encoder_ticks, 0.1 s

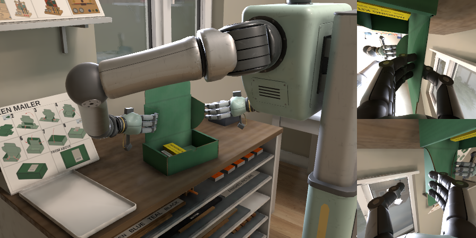R joints 33 72 -103 132 56 -14 -52, 458 -189 941, 89 41 -18, -42 91 0, 53, tips 0 -36 145, 23 34 146, 0 35 147, -23 33 147. L joints 77 47 -119 88 16 44 -21, 548 58 938, 3 -98 -18, 100 4 -1, 3, tips 0 11 144, 23 -8 144, 0 -10 146, -23 -13 145. Torso joints 748. Base. Camera -335 924 1382, 62 -71 -34, -76 -65 -1
2420,2864,879,3554,2680,1893,1453,53,0,-36,145,23,34,146,0,35,147,-23,33,147,2922,2587,693,3050,2236,2551,1808,3,0,11,144,23,-8,144,0,-10,146,-23,-13,145,748,0,0,2048

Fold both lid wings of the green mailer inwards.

2414,2846,881,3559,2690,1879,1431,53,0,-36,145,23,35,146,0,35,147,-23,38,148,2922,2587,693,3054,2236,2547,1806,0,0,-8,134,23,8,136,0,3,140,-23,-6,143,748,0,0,2048
